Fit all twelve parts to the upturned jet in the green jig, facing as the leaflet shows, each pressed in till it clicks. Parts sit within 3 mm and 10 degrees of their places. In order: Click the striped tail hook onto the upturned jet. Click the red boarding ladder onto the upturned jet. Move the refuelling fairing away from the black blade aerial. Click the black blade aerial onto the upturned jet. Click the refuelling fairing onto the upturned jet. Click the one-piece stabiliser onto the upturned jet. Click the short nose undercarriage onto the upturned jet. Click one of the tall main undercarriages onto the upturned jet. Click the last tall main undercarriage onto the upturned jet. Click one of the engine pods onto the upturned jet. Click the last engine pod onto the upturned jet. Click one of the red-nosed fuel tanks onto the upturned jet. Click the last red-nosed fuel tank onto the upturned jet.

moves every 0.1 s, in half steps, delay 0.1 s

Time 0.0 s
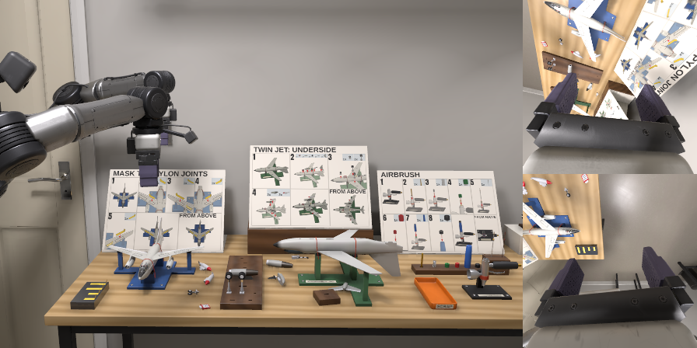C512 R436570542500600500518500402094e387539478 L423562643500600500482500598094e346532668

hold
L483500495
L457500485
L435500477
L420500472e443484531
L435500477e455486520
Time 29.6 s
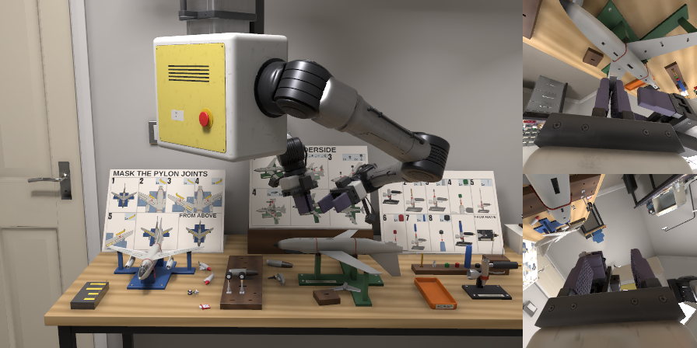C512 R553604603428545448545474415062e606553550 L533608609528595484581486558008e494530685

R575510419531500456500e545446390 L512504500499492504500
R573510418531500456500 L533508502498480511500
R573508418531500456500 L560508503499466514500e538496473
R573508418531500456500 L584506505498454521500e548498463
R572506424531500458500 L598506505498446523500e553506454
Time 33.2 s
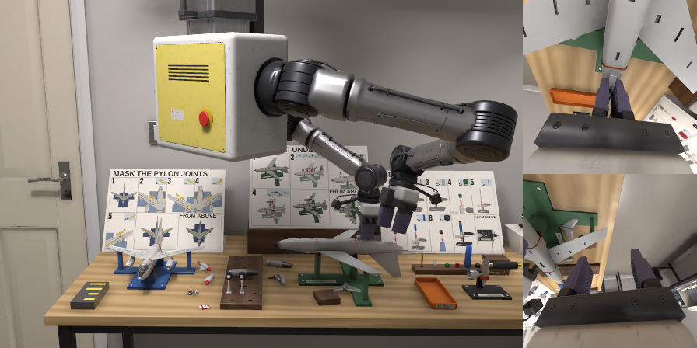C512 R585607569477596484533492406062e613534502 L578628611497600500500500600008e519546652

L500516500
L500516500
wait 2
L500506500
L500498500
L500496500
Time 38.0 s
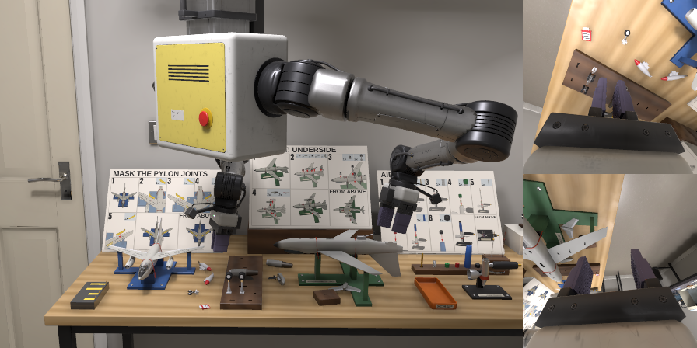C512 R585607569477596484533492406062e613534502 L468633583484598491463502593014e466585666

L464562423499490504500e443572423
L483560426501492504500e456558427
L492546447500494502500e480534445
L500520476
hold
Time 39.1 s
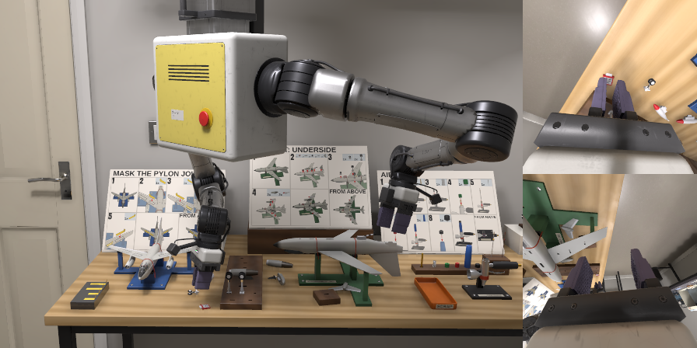C512 R585607569477596484533492406062e613534502 L461647565482598490457501590014e458597651

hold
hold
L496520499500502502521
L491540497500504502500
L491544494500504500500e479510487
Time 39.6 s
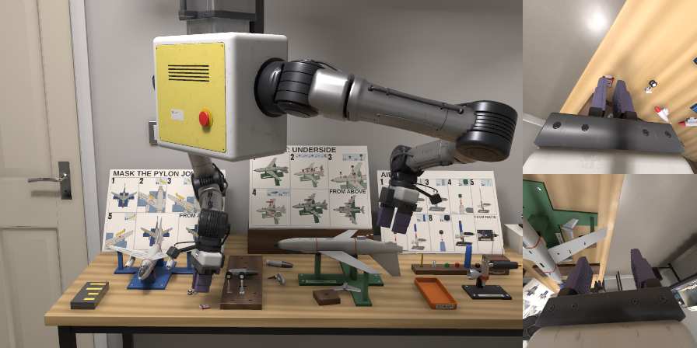C512 R585607569477596484533492406062e613534502 L460651565481598490457501591014e457598650

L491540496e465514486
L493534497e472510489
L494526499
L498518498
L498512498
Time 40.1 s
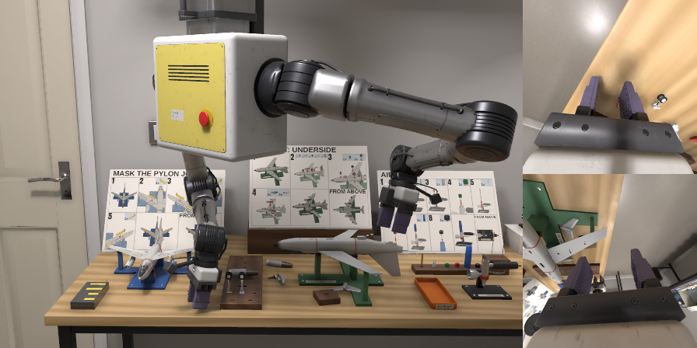C512 R585607569477596484533492406062e613534501 L458660564481598491459501591035e451600647

hold
hold
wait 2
L502488502
L507474503
L509460504
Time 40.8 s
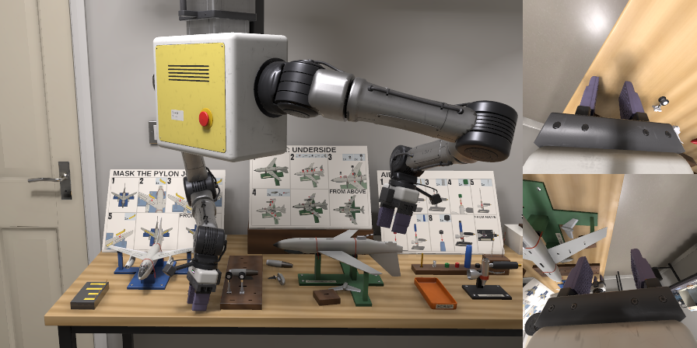C512 R585607569477596484533492406062e613534501 L458659564481598491459501591035e451600648

L509450504
L509452504e514494510
L507462505e516494507
L505480503
L502494500
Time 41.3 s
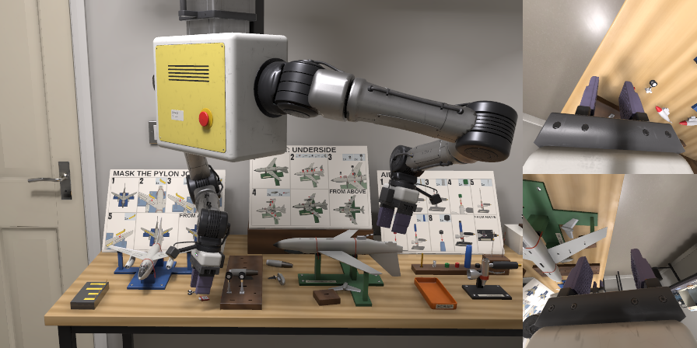C512 R585607569477596484533492406062e613534501 L461648565481598491459501591035e454598650

hold
hold
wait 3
L500500498
hold
hold
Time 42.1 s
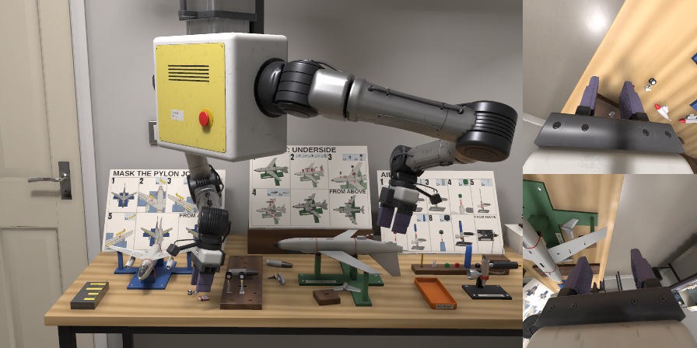C512 R585607569477596484533492406062e613534501 L461648565481598491459501591035e454599649

hold
L493500497506500491500
L487500494511500480500
L484502493511500474500
L487504496510500476500e472512483
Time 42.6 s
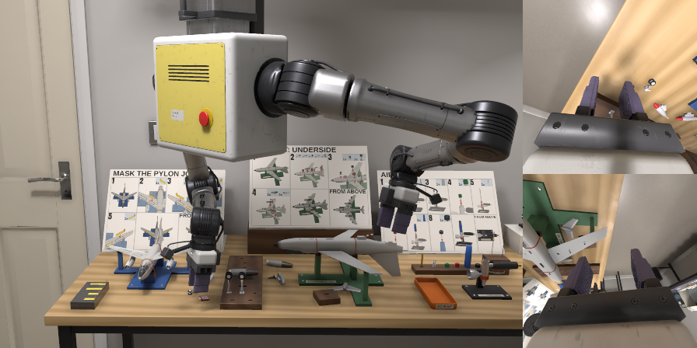C512 R585607569477596484533492406062e613534501 L459648564491599496459500591035e453600648

L493502497505500485500e477508488
hold
hold
hold
L496496521e477494518
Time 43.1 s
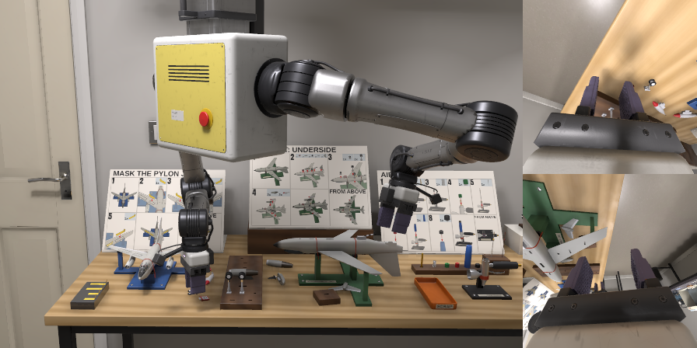C512 R585607569477596484533492406062e613534501 L458648564500600499459501591035e449601645

L492494544502502500500e458484538
L489500561502504500500e452476549
L492506558500504500500e446474548
L495506538e461484529
L496502513500502500500e483494509
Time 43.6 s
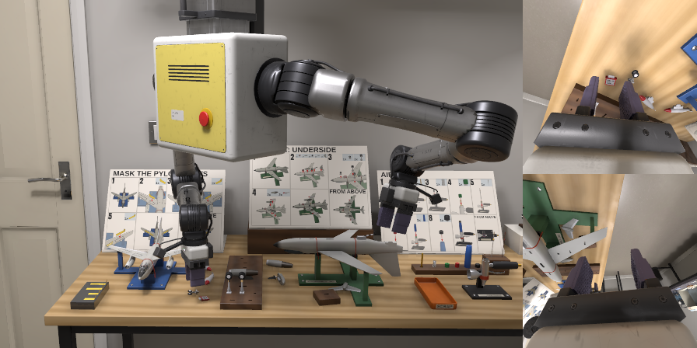C512 R585607569477596484533492406062e613534501 L456648576500600500461500592035e439597655

hold
hold
L500520498500498502500
L499540496500496502500
L502548498
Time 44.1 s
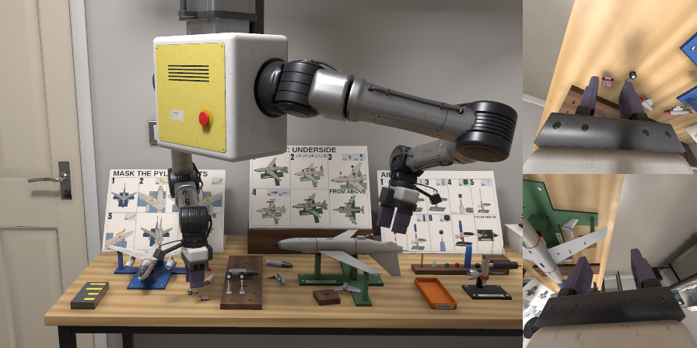C512 R585607569477596484533492406062e613534501 L456651576499600500461500592035e436596655

L500544500e503502495
L500534500e506502497
L500524500e502502498
L500518500e500502498
L500512500e500500498
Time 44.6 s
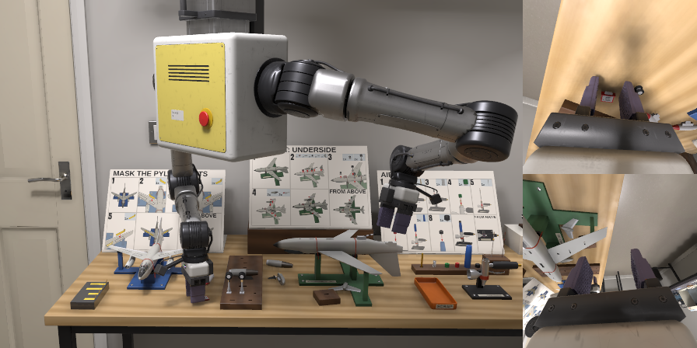C512 R585607569477596484533492406062e613534502 L456661576499600500460500592035e436597654

L500506500
hold
hold
R500500500500500500460 L500500500500500500465
R500500500500500500460
R500500500500500500460
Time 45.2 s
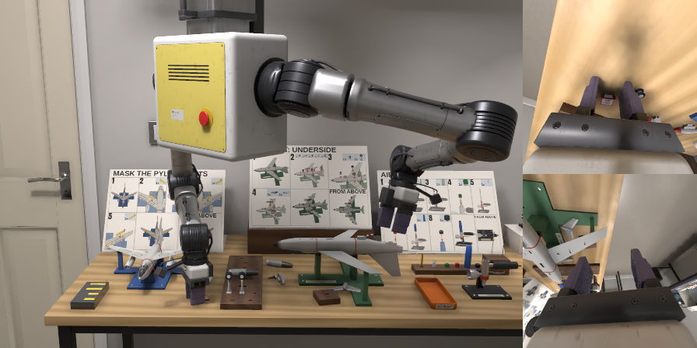C512 R585607569477596484533492406060e613534502 L456662576499600500460500592035e436597653

R500500500500500500460
R500500500500500500466
hold
hold
hold
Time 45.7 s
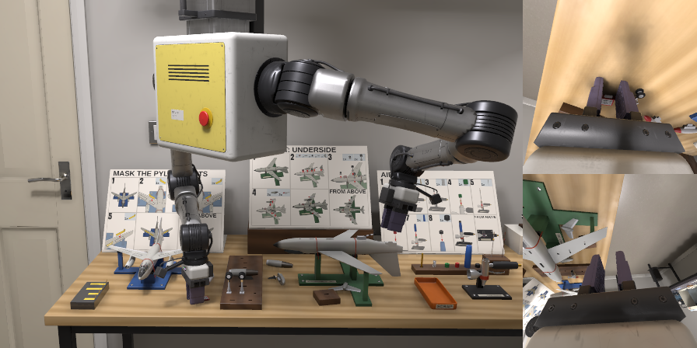C512 R585607569477596484533492406018e613534502 L456662576499600500460500592023e436597653

hold
hold
R498500502 L500496500
R488498510500506498500 L500476500
R475496521499512496500 L499452504502498498500
R461492531497518496500 L487432521514496487500
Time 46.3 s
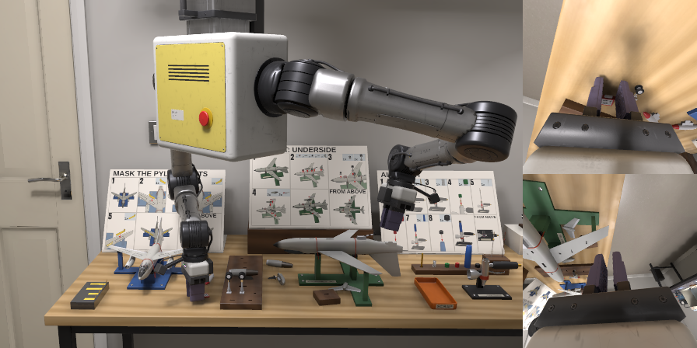C512 R584607570477596484530491405013e613534502 L456658576500600500460500592023e436597654

R450490539497524496500 L476416537526494475500e420492498
R443488545499528494500 L481408550533492468500e391486491
R438486550499530494500 L493406560535490467500e392480489
R441482553499530494500 L520410567534490465500e413478489
R440482551497530494500 L541416570534492465500e431482488
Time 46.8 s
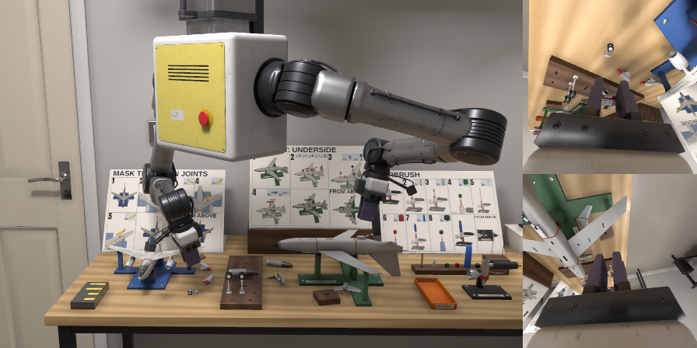C512 R569604582479597488505489401013e614539515 L453635588522594524452489587023e416594654

R440482549497532496500 L563426568534492463500e450488485
R440482549499532496500 L579440565534492463500e468496479
R442484551499530496500 L592452559534494461500e481506473
R440484551499530496500 L597460554534494461500e492514467
R438484550499532496500 L602468549532494462500e501520461
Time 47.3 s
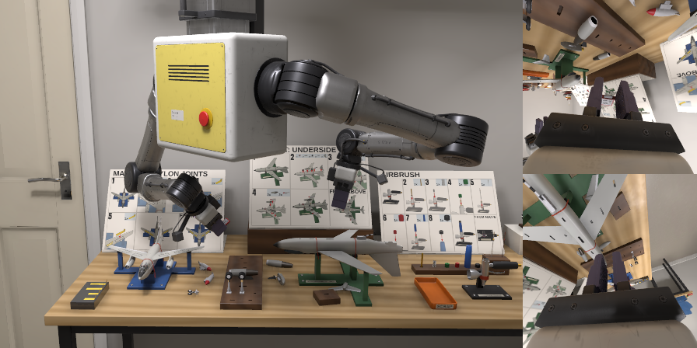C512 R553599596480598492476487404013e613544534 L473618605548571552441482579023e405591649

R440486549499532496500 L607476544532496462500e521524468
R440490549497530496500 L608482537532498462500e550528485
R438494552497530496500 L610486533530498462500e571528497
R438500552500532498500 L613490528530498462500e579526500
R439506548502530498500 L610494525530498462500e583522497
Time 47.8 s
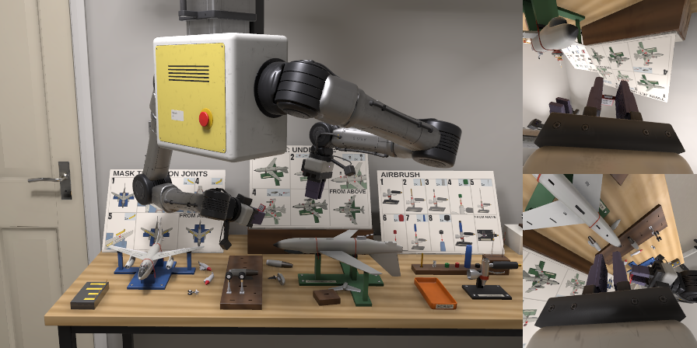C512 R534597611482598497446487417013e604550559 L505613617564529571431483570023e418599643

R448514538500526498500 L601496518526500465500e579518496
R459518530500522498500 L586498513521500470500e570512495
R477512516 L552500505513502483500e544506498
R491504504500504500500 L518502501
L502502500
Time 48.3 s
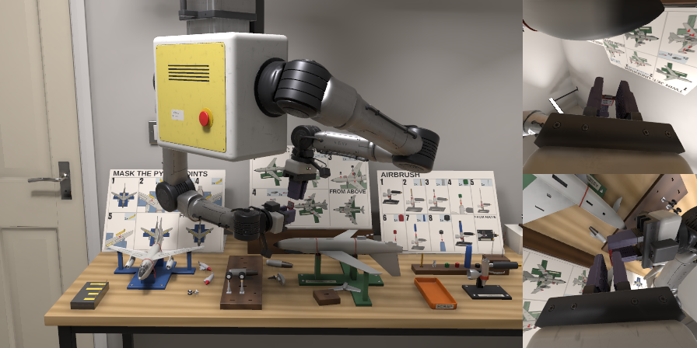C512 R525599617483599499434488426013e598555568 L522612620568503574427487567023e432602642

R500500500
hold
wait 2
R502500500 L500500500500500498500
hold
hold
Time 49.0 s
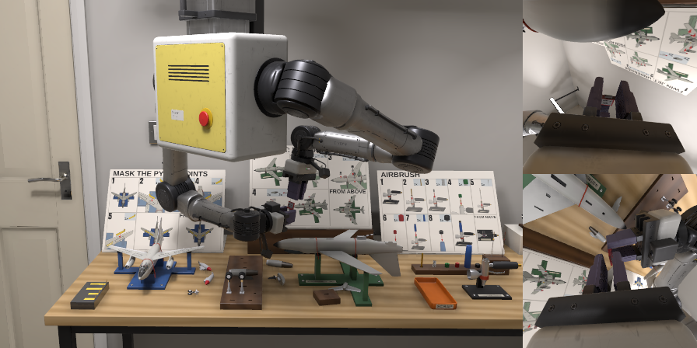C512 R526600617483599499433488426013e598555567 L522612620568503573427488568023e432602642

hold
R498510500502502500500
R496522501504504499500
R496526499
R496524499
R496522501
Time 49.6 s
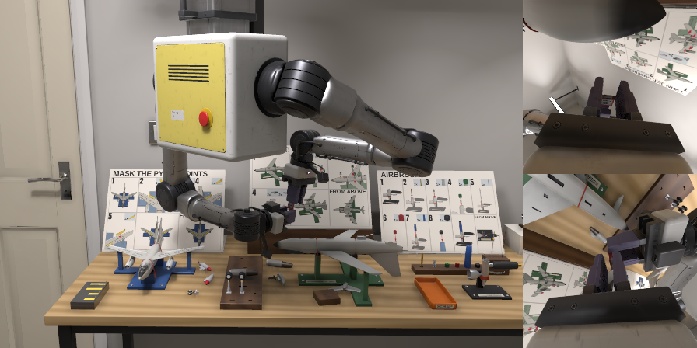C512 R525603617483599501432489427013e597557567 L522612620568503573427488568023e432602642

R496516501
R498508500
hold
hold
R500500500
R500500500500500500487
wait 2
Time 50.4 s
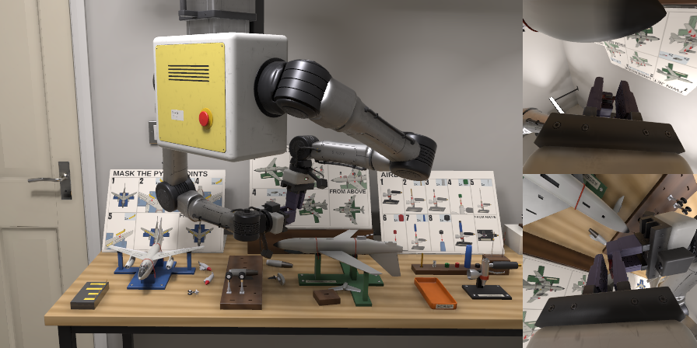C512 R524607618483599501432489427013e596559566 L522612620568503573427488568023e432602642

hold
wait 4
L500500500500500500510
L498500500500500500508
hold
hold
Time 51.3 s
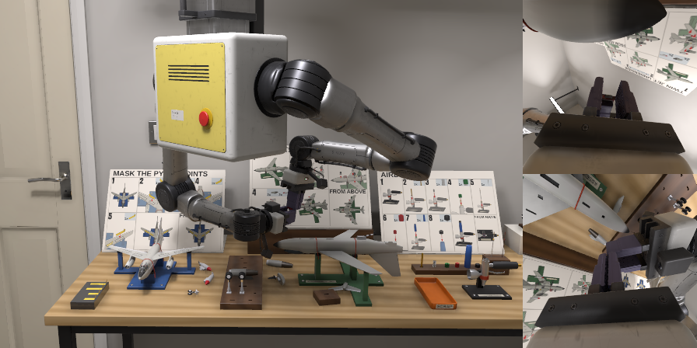C512 R524607618483599501432489427002e596559566 L522612620568503573428488568023e432602643

L500500498
hold
L492500491
L480500479
L460498479
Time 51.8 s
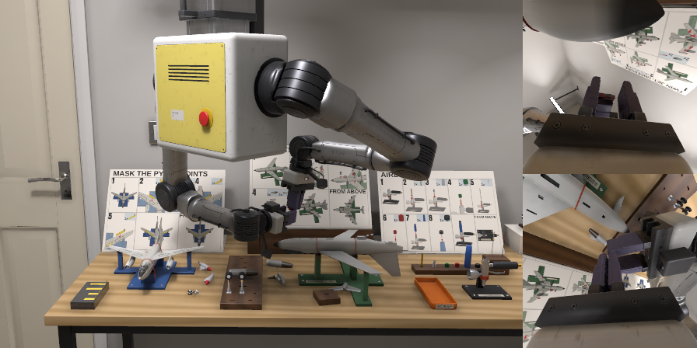C512 R524607618483599501432489427002e596559566 L521612618568503573428488568031e431602641

L438492495
R508504499502490498500 L432490527e445478532
R521510492503474493500 L439490558e445464557
R538516485504458489500 L450488574e448456560
R547518481506448489500 L456490569500498500500e451456554
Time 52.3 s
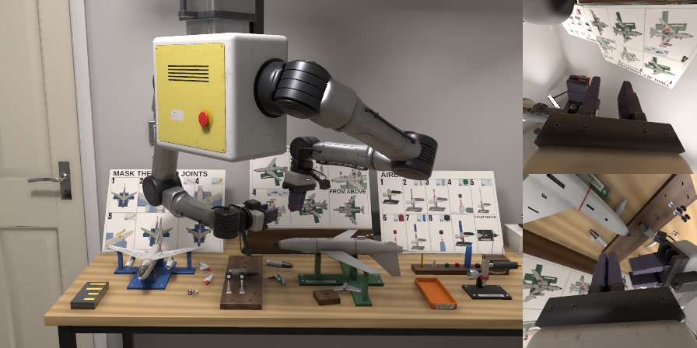C512 R527608616486599501442493419002e598556565 L506610624568503573428488568031e417595651

R547520479506444489500 L470494546
R547524481504442487500 L487496521
R540530485502446487500
R530532488500452490500
R517526493501466492500
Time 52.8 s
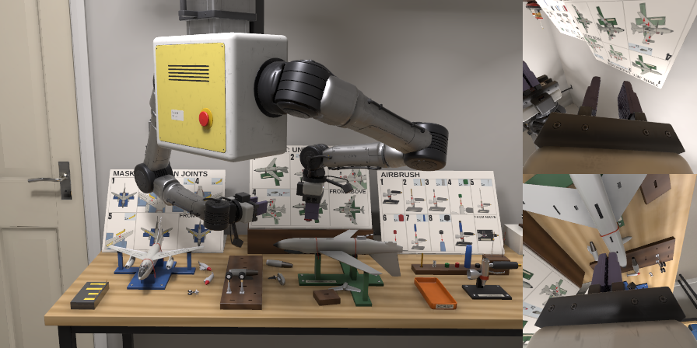C512 R539614612496600500485500401002e603551561 L500609633568503574427488567031e412591655

hold
R500502500500496498500
R500500500
hold
R500510500
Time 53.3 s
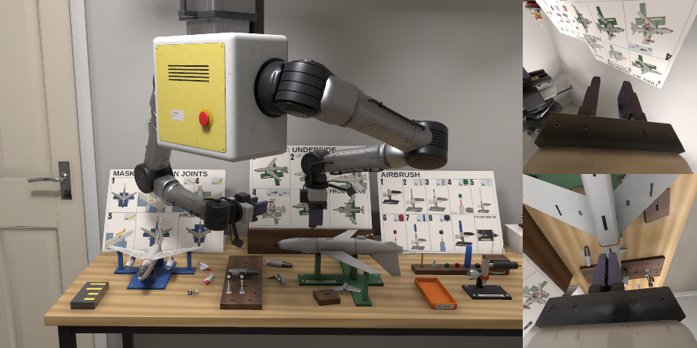C512 R541618611500600500501500400002e603551562 L500609633567503574427488567031e412591655

R498526500500502502500
R498534500e494512501
R498530498500500500500
R500522500 L500500500
R500514500
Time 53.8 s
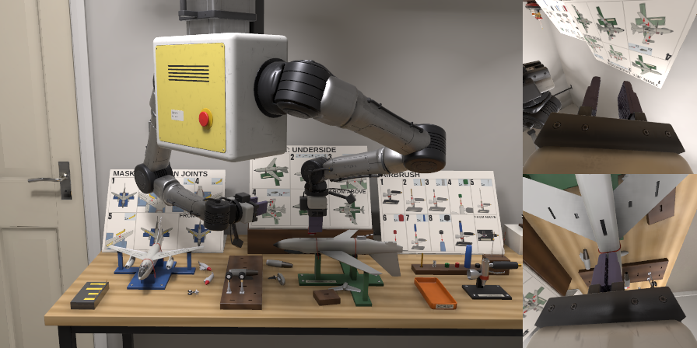C512 R540624611500600500500500400002e601554562 L500609633567503574427488567031e412591655

R500508500
R500504500
R500504500
hold
R502502500
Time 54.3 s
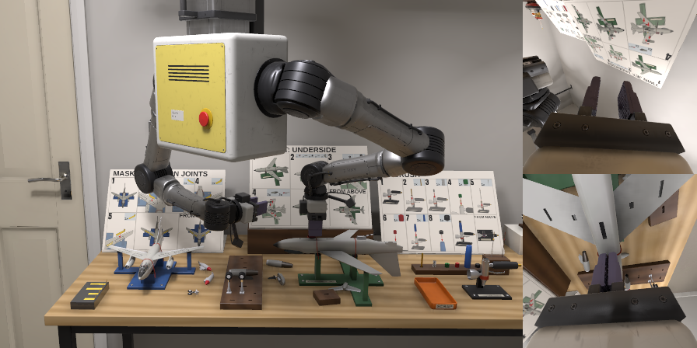C512 R540626611500600500500500400002e601554562 L500609633567503574427488567031e412591655

R500502502
hold
R500502500
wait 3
R500504500
R500508500
R500512500
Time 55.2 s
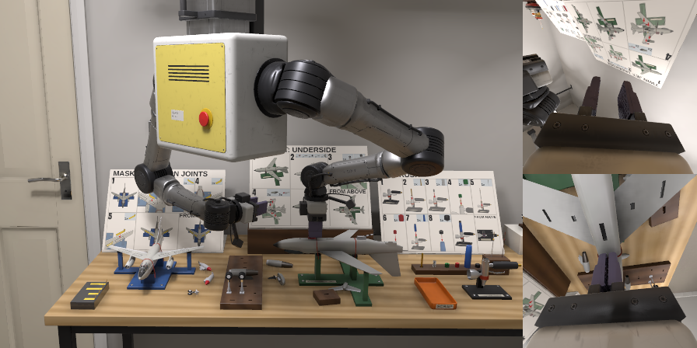C512 R540627611500600500500500400002e601555562 L500609633567503574427488567031e412591655

R500518500
hold
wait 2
R502506500
R502498500
R502496500
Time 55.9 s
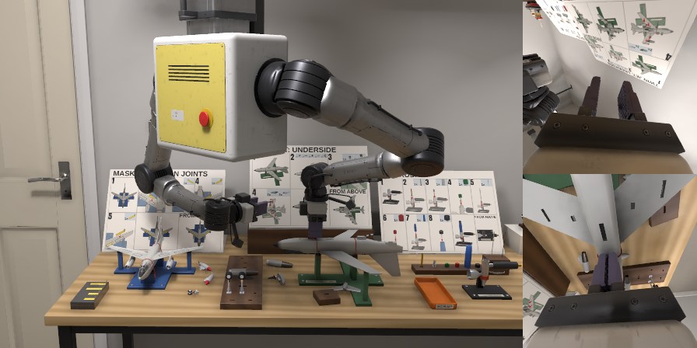C512 R540627611499600500500500400002e601555562 L500609633567503574427488567031e412591655

hold
hold
R502496500500500500510
hold
hold
hold
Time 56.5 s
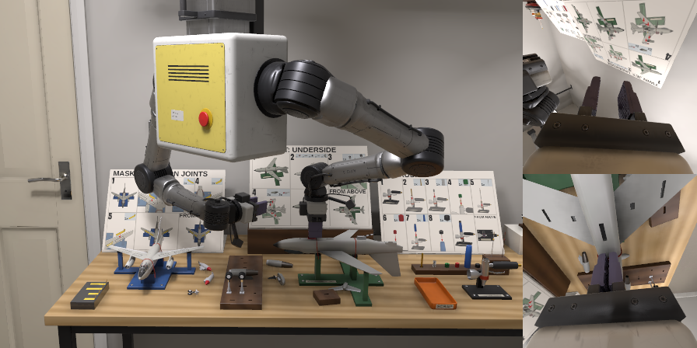C512 R541627611500600500500500400008e601555562 L500609633567503574427488567031e412591655

R498496500 L496500499501500504500
R498480500 L481498487506502521500
R500462500 L465496476509502539500
R502446500 L455496463512504553500
R500442500 L453498456515506560500e481502483
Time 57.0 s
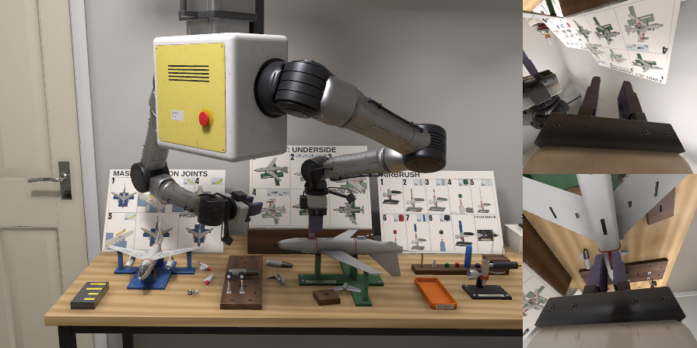C512 R541619611500600500500500400012e603551562 L494608628566517573435465567031e408590654

R500464500 L460504446515510562500e489510472
R500488500 L471514440513514563500e483518448
L487526437511516563500e481526430
L503534440511520561500e497530427
L519542448511524559500e518530442
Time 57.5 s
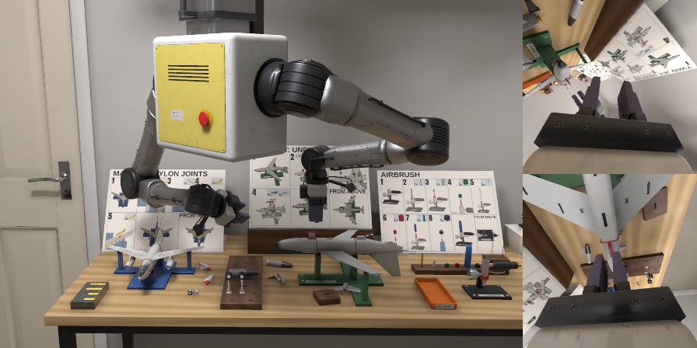C512 R540614611500600500500500400012e603548562 L488613612558545568476429567031e404596640

L529548456509526559500e524528443
L536552463506530558500e533526455
L537552469504532558500e548524475
L541552478504536556500
L543554482502538555500
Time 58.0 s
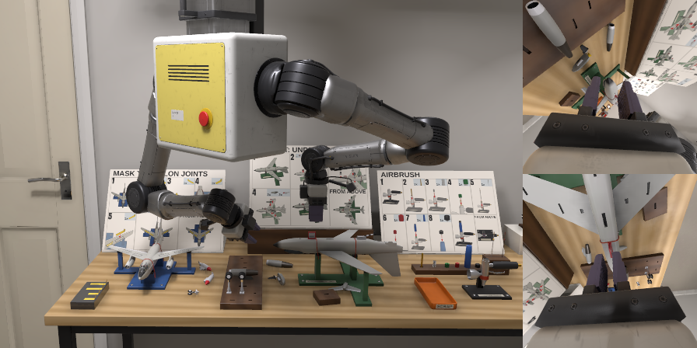C512 R541614611500600500500500400012e603548562 L496625603546567558529427561031e412602631

L544554484499540551500
L544552486497542549500
L543552490496544547500
L543550492494546546500
L540546495491542540500
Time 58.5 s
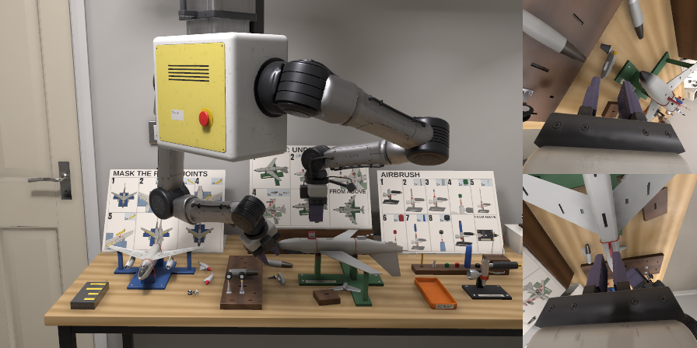C512 R541614611500600500500500400012e603548562 L509641599527587541583457536031e433605632

L534538498492536534500
L518522499495522519500
L506508499497508507500
hold
hold
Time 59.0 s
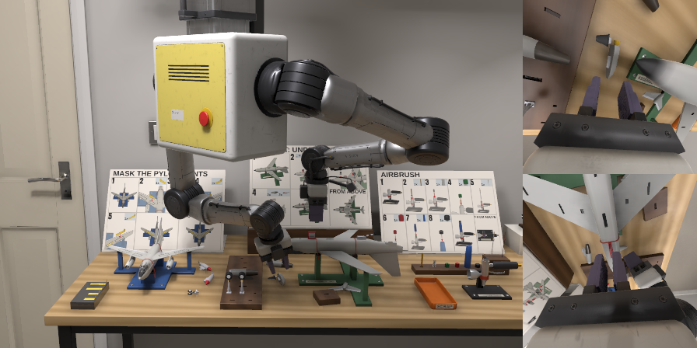C512 R540614611500600500500500400012e603548562 L514647599519593533594473522031e441605634

L505518507502498498500
L508536511504498497500
L508542513
L508538513
L506530513
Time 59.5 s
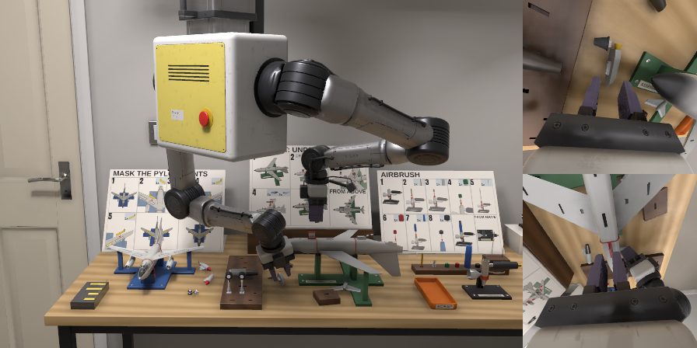C512 R541614611500600500500500400012e603548562 L515654601520592534593472522031e441605634

L504522509
L503516508
L503512506
hold
L500502500
